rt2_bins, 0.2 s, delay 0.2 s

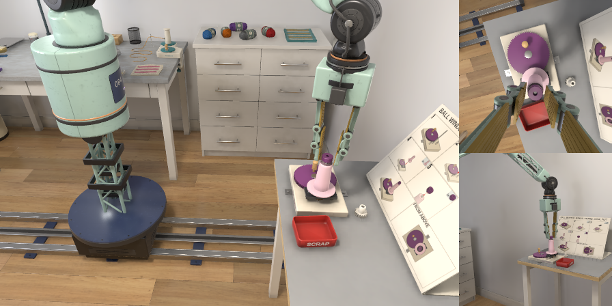R 871 -482 960, 0 0 -100, 92 -39 0, 38. Camera 646 -1202 1457, -4 82 -58, 100 5 0

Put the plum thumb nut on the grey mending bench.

0 128 128 128 128 128 66 199
